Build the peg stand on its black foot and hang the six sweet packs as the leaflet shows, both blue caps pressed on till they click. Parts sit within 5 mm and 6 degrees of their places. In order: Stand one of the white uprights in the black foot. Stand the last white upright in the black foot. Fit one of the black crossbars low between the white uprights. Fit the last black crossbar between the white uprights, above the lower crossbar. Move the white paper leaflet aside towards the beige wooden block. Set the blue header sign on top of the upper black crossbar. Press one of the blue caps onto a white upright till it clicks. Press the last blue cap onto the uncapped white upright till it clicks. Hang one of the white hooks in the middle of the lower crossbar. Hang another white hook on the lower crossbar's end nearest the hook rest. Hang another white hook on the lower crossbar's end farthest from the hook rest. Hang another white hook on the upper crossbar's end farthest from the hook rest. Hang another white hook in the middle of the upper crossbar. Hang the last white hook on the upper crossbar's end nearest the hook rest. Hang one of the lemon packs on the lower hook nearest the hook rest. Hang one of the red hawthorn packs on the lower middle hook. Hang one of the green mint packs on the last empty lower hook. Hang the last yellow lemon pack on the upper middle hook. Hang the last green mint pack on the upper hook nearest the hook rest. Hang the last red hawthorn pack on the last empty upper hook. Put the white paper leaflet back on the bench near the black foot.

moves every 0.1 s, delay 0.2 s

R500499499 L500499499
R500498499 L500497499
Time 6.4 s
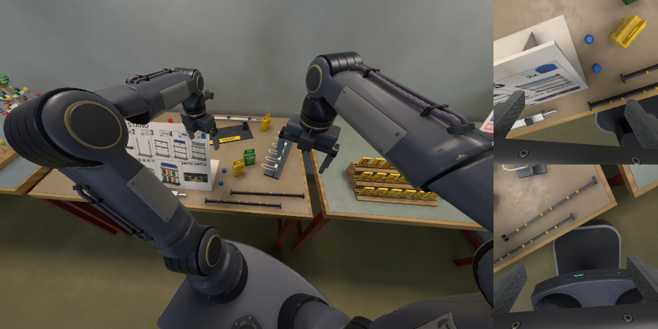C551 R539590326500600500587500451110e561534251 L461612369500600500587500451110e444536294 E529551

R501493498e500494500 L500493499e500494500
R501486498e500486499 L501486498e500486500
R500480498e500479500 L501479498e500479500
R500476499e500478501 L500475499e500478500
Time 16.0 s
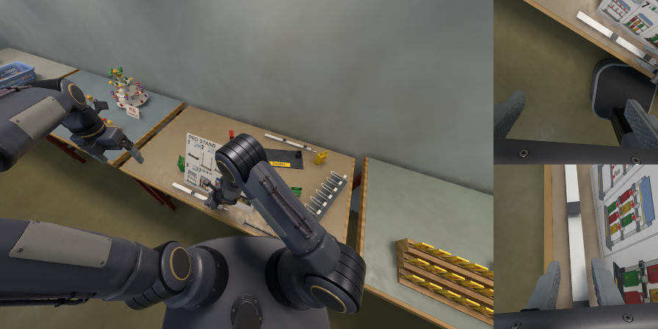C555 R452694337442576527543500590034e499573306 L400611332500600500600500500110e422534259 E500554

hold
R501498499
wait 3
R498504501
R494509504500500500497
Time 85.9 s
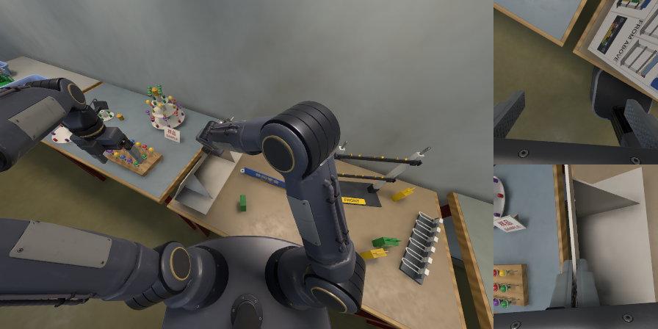C555 R462637372474581553579549464003e522545294 L400610332500600500600500500110e422534259 E500554

R501509499
R501514499
R502516499501500501500
R502515499
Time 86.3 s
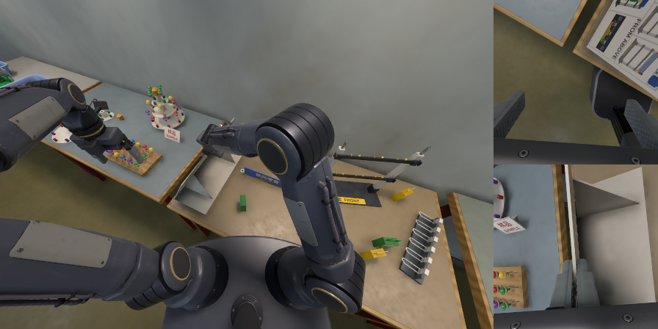C555 R462640373474580554579550463003e520546294 L400610332500600500600500500110e422534259 E500554

R501510499
R501507499
R501503499
hold
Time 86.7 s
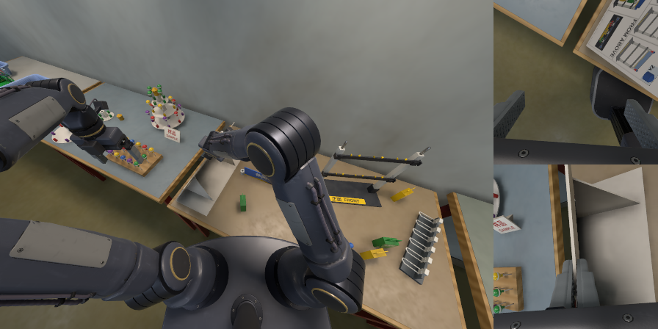C555 R462646372474580554579550464003e516549294 L400610332500600500600500500110e422534259 E500554

hold
R501499499
hold
hold
R501500499500500500531
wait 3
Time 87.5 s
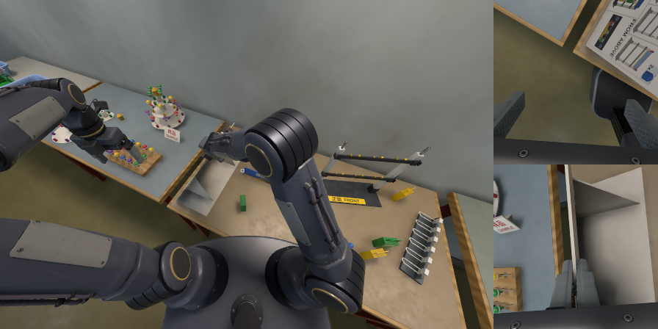C555 R462647373474580554578550464003e515549295 L400610332500600500600500500110e422534259 E500554

hold
hold
R502498499
R503495496
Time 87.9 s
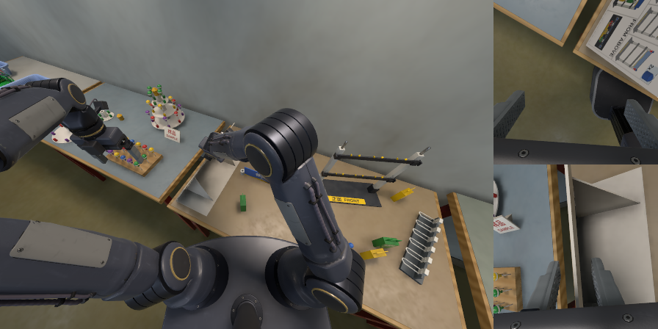C555 R462647373474580554578550464034e515549295 L400610332500600500600500500110e422534259 E500554

R504489492
R507480486
R512475482499502500503
R525485483494509500500
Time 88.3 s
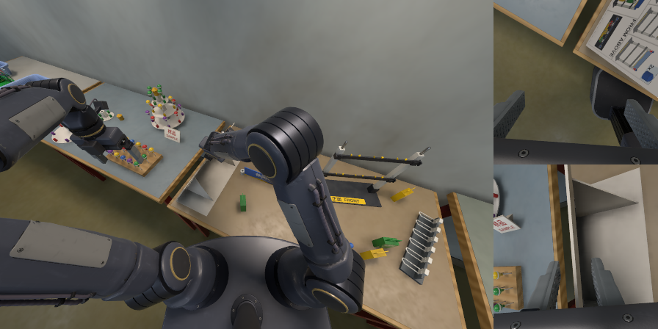C555 R463644371474580554578550464034e516548293 L400610332500600500600500500110e422534259 E500554

R538501488488517500500e520492501
R550517494483525499500e516499513
R556527498481530498500e510506519
R555532502482533496500
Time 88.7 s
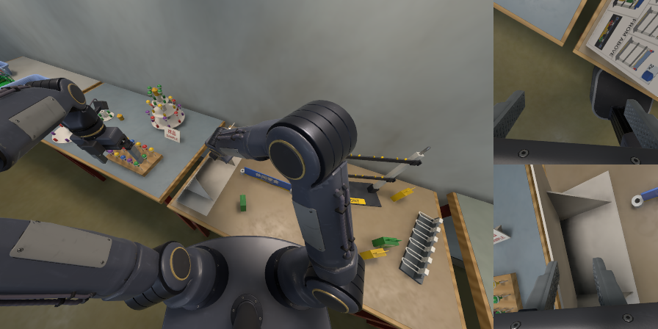C555 R474641365482586548571545446037e523542289 L400610333500600500600500500110e422534259 E500554

R552534504483534495500
R548533505485534494500
R547535505486535492500
R544536505487535490500
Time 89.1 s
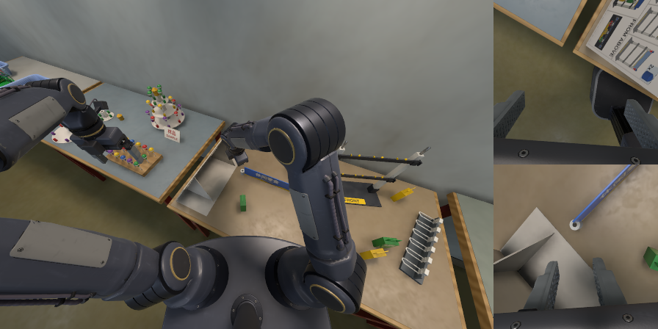C555 R493652366503595531543527414037e525546297 L399610333500600500600500500110e422534259 E500554

R542537504489535489500
R540539504490535487500
R536538503492533486500
R527530501494525489500
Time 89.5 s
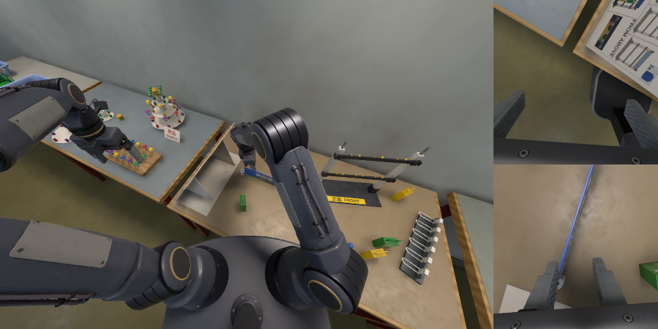C555 R514669369527596501491504401037e518559310 L399610332500600500600500500110e422534259 E500554

R519521500496517492500
R510510500499508496500
hold
hold
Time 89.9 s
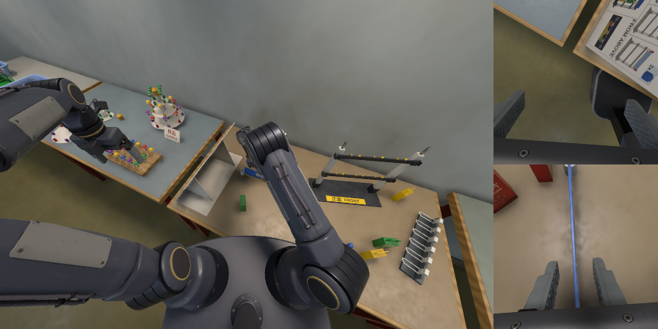C555 R523680369538591483461499408037e514577320 L399610332500600500600500500110e422534259 E500554

R500499499500500500500
hold
R503502498
R507508497
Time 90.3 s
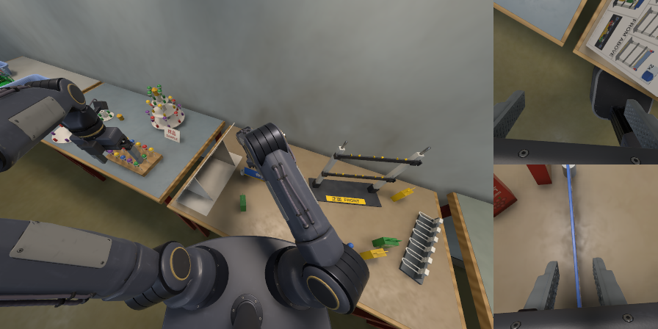C555 R524681370539591482458500409037e514578321 L399610332500600500600500500110e422534259 E500554

R510515496500500500477
R512522495
R512525495
R513526494
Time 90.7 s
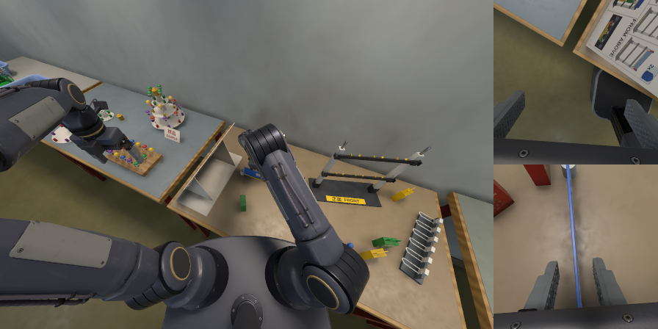C555 R526686369539590482458500409037e514580322 L399610332500600500600500500110e422534259 E500554

R511522494
R507515496
R504508497
R502503499
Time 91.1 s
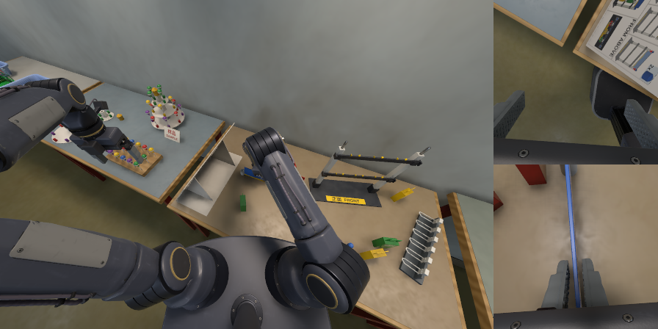C555 R531695367539590482458500409014e515585324 L399610332500600500600500500110e422534259 E500554

hold
hold
R501499499500500500486
hold
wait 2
